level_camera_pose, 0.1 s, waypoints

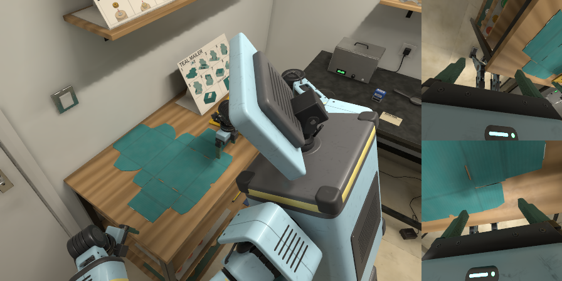R 75 930 860, -2 100 -5, 59 5 81, 110. L -257 904 383, 28 92 28, 23 -35 91, 110. Base. Camera 1802, 1 72 70, 100 -1 0
R519732465498600495559505581110 L436726346528592528523465591110 B500500500

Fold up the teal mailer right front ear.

L438734366531591529523463590110
